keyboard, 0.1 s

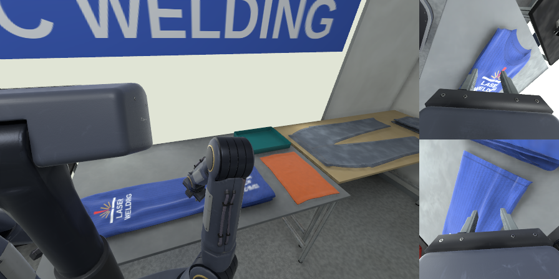R -58 706 624, -15 89 43, 71 40 -58, 51. L -470 710 431, -17 86 48, -70 -45 55, 52. Base. Camera 1614, 2 54 84, 100 -3 0

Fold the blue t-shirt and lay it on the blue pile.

R> a15 f1 w6 k1 q3 l1 z3 L> d10 w7 q3 l2
